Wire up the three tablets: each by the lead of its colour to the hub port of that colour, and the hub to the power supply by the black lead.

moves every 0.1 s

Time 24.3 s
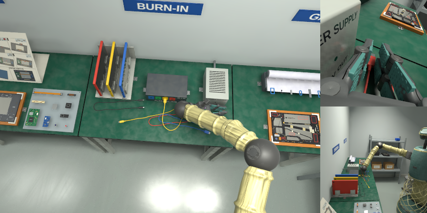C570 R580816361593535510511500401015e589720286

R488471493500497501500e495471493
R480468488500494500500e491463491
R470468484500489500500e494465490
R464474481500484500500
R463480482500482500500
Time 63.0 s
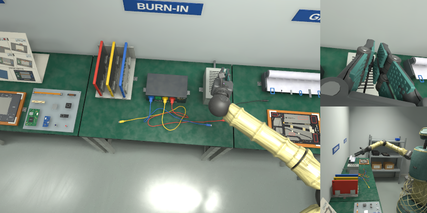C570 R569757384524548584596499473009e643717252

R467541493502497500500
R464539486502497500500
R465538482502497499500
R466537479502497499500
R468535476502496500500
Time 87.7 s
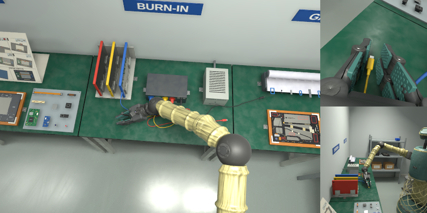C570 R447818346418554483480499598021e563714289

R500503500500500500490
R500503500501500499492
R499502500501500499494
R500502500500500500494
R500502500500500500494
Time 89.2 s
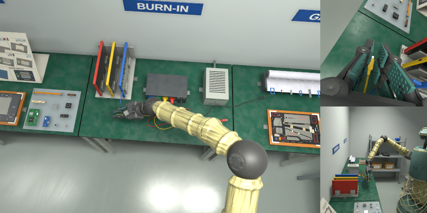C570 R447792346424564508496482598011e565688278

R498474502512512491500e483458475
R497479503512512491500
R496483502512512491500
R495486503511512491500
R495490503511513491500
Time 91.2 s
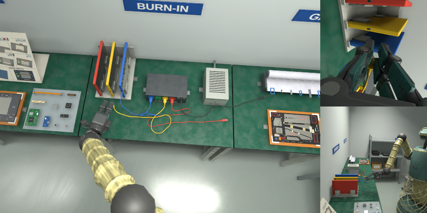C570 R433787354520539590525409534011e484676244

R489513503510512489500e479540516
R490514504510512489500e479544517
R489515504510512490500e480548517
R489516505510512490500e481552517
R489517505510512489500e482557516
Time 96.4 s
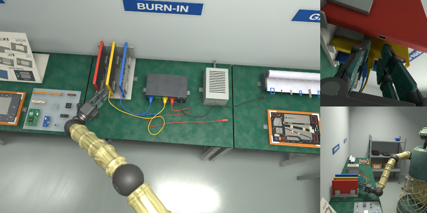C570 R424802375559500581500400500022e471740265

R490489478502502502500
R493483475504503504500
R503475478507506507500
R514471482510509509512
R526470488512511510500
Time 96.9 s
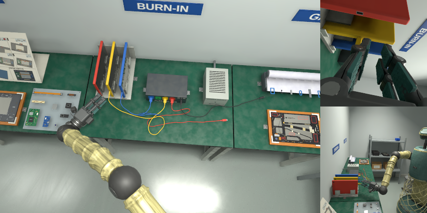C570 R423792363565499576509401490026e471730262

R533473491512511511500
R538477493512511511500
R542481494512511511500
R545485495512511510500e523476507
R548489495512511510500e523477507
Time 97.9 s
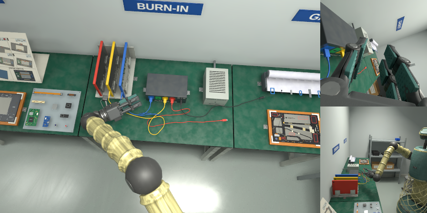C570 R468779358588503548533423445035e489702266

R554505494512511511500e527483507
R555507495511510511500e533485511
R554508495511510510500
R552507494511510510500
R552508494510509510500
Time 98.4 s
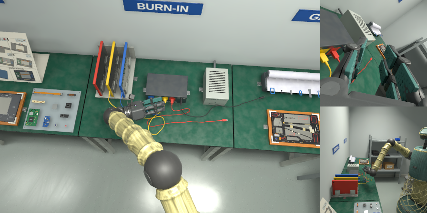C570 R500783355594513532534446423034e505694271

R553509495510509510500
R552511495510509510500
R552510495510509509500
R551510494510509509500
R552511494509509509500
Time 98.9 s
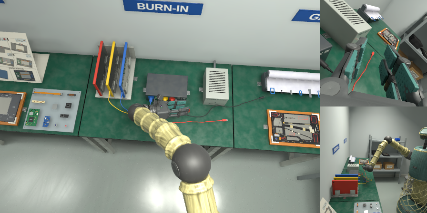C570 R526788354595524521529465411035e526688275

R551511495509508509500
R551511495510508509500
R551511495510508509500
R551512495509508509500
R550514495509508509500
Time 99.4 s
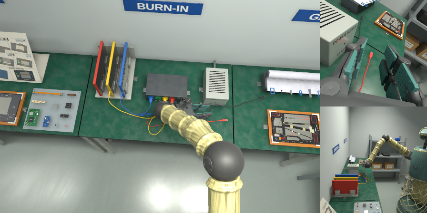C570 R554794352592538512519487403034e549685276

R549516496509508508500
R546520496507506507500
R538523497504503504500
R528524498
R517520499
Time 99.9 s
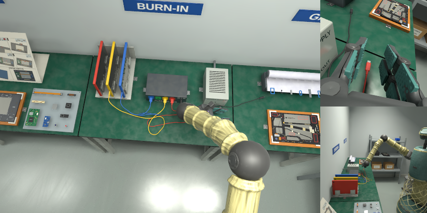C570 R580806350588547508509500400035e566688277

R509515499
R503507500
hold
hold
R499499499
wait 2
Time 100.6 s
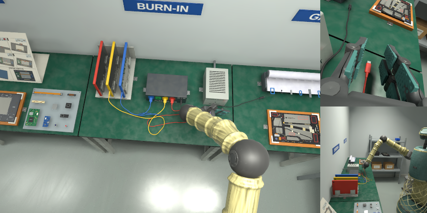C570 R582811350588547508509500400035e567690278

R499499499
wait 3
R502503500
R503508500500500500483
R503511499
R502512499501499500500
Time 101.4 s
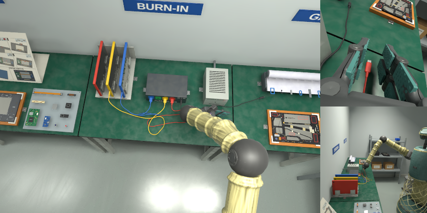C570 R583814350588547508509500400019e567692279

R501510500
R500508500
R500507500
R500506500
hold
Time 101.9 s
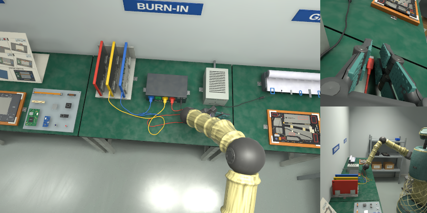C570 R583818350588547509510501401018e566695281

R499501499500500500491
R499501499500500500491
R499501500500500500492
R500501500500500500494
R500501500500500501494
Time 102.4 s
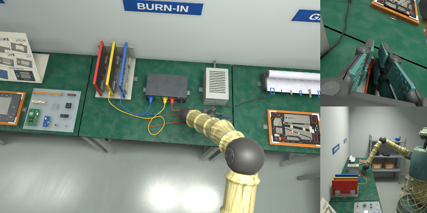C570 R583818350588546509510500401012e566695281

R500501500500500501494
hold
hold
R499491500
R497480500
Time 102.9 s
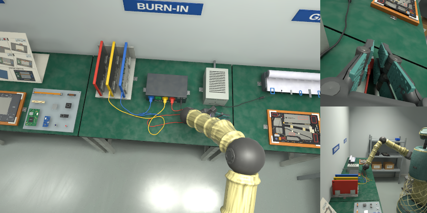C570 R583817350588547509510500401011e566694281

R491469498498499499500
R483464497496498497500
R472463496494495495500
R463464496491493493500
R457468496489493492500
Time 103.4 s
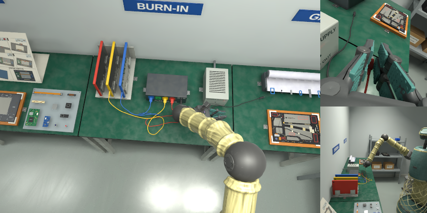C570 R572799349590542512517491402011e560683275

R454473497489493492500
R451478497489492492500
R450480498490492492500
R449483498490492492500
R448484499489492492500
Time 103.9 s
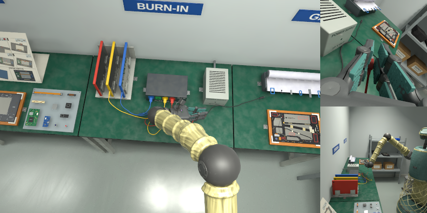C570 R549788347593532517527471408011e540680272

R448486500489491492500
R448487501490490492500
R447489501490490492500
R447490502490490491500
R448491503490490491500
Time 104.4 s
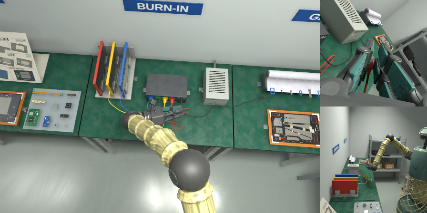C570 R517781346593521530536446424011e519681268

R447492503490490491500
R447493503490490491500
R447494504490489491500
R447495504490488490500
R446497504490488490500
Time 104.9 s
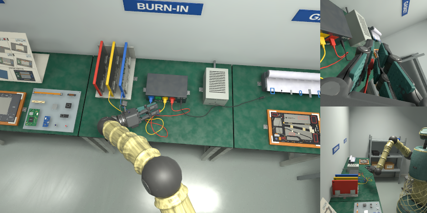C570 R488777348589512544538427443011e500686264

R446499505491488490500
R446500505491489490500
R447502505491489489500
R447504506491488489500
R447507506491488489500
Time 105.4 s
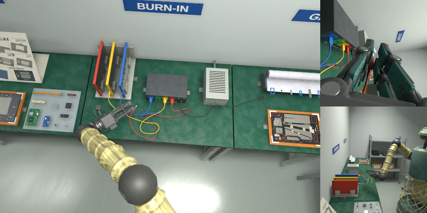C570 R462778350581505559532413463011e483696259

R447509506491488490500
R448513507491488490500
R450517507492488489500e480528497
R452521508492488489500e485532502
R453524509492489489500e489538507
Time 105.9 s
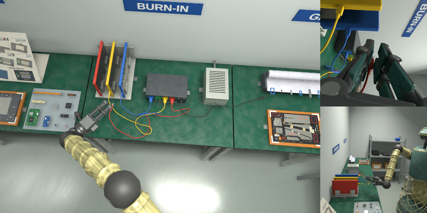C570 R430786353566500575517403485011e471711256

R455526510492489489500e491540507
R458529511492488489500e493541508
R465527511494490491500e495539507
R475523512496493494500
R485516513498496497500
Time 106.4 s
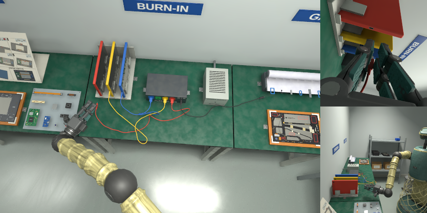C570 R410800358553500585501400499011e466733259

R492510512e500523504
R498504508
hold
hold
hold
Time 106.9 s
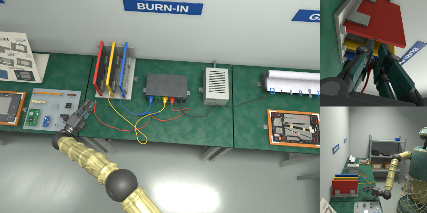C570 R407802361552500586500400500011e466739260

R500500501
hold
R500500504
R501500511
R502501517
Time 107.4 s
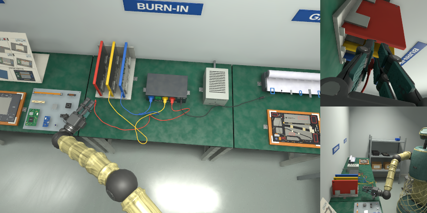C570 R407802363552500585500400500011e466741260

R502501520
R501499519
R501499516
R501499512
R501500509
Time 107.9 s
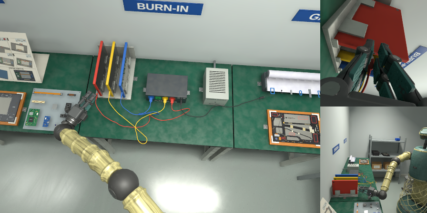C570 R408802372552500585501400500011e467749261

R500500506
R500500505
R500499505
R501500505
R501500506500498500500
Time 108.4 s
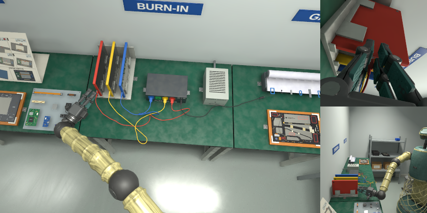C570 R408802375552500585501400500011e466753261

R502500507
R502500507
hold
R501500504
hold
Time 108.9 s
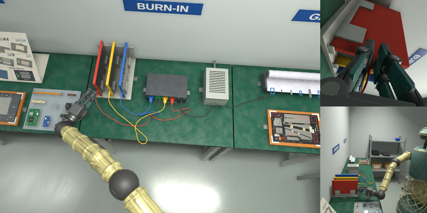C570 R408802376551500586501400500011e467753261

hold
R501500505
R501500506500498500500
R501501507
R501500509500497500500
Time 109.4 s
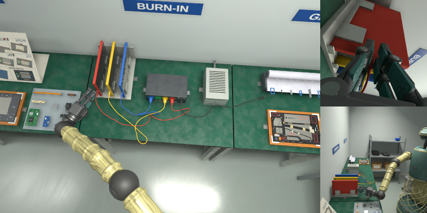C570 R408802376552500586500400500011e466753261

hold
hold
R501500507500498500500
R501500505500499500500
R500500502500500500500
R500500500
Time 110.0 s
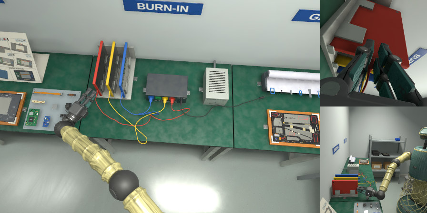C570 R408802376552500585500400500011e466754261

R500500500500500500500
R500500499
hold
hold
R500500500499500501511
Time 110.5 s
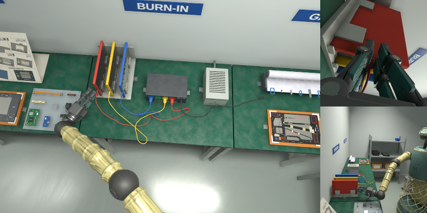C570 R408802376552500585500400500011e466753261

hold
R500500500500500500500
R499500499
R495498493
R489494485500501500500
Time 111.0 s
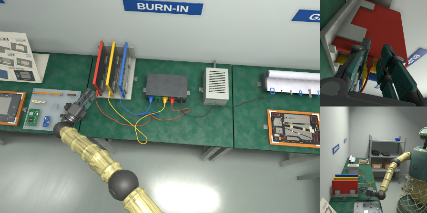C570 R406802374552500585500400500023e466753261

R485485480501502502500
R485476479503502504500
R495463483506504508500
R509455487509506511512
R526455494510506512500
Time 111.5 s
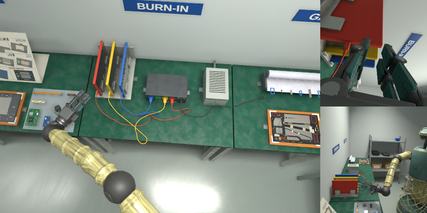C570 R405785365558499582513401490032e464739259

R538463498509506512500
R547470502508506511500
R550478502507505509500
R553484502506505509500
R555488503506505508500
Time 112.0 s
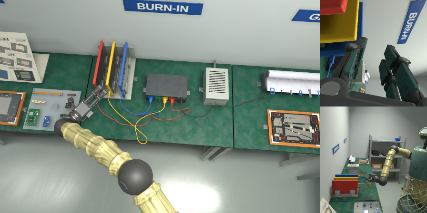C570 R430772366564500577530408475034e481714266

R556491504505505508500e535470511
R555494503505504507500
R555495502505504507500
R556497503505504507500
R556499503505504507500
